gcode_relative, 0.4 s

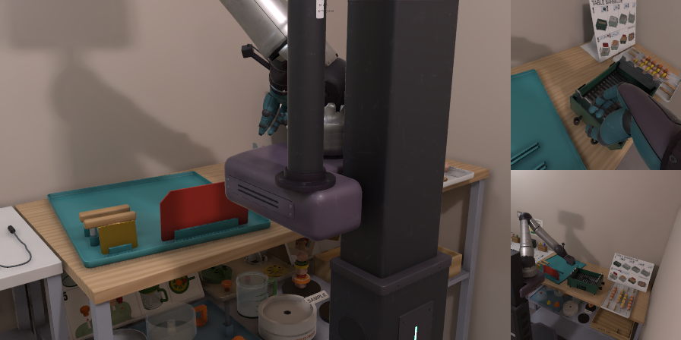R 438 -146 218, 31 26 -92, 47 -88 -9, 20, tips 15 29 125, 23 64 125, 6 64 126, -10 40 66, -22 39 59. Base. Camera -650 665 520, 78 -56 -29, -59 -81 -1

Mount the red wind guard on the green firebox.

G91 G1 X-8.4 Y45.1 Z1.0 A1.1 B-2.6 C16.1 S19.4
